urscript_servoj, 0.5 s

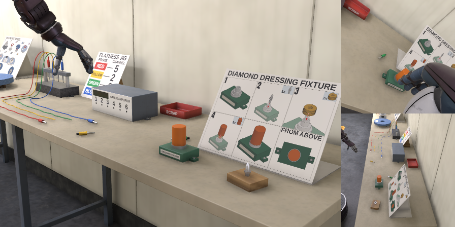R joints 154 -10 -146 116 -82 26 -74, 454 42 1140, 0 0 -100, 100 0 0, 81, tips 13 -10 103, 18 89 104, 3 90 105, -11 90 102, -24 88 86. Torso joints 733. Base. Camera 184 -1169 1322, 43 87 -25, 90 -44 0
servoj([2.6936, -0.1752, -2.5458, 2.0250, -1.4315, 0.4536, -1.2843])
rq_move(0)
set_thumb([0.013, -0.010, 0.103])
set_index([0.018, 0.089, 0.104])
set_middle([0.003, 0.090, 0.105])
set_ring([-0.011, 0.090, 0.102])
set_little([-0.024, 0.088, 0.086])
set_torso([0.733])
set_base([0.000, 0.000, 0.0000])

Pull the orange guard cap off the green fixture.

servoj([2.6945, -0.1752, -2.5428, 2.0246, -1.4278, 0.4561, -1.2871])
set_base([0.125, -0.057, 0.1217])
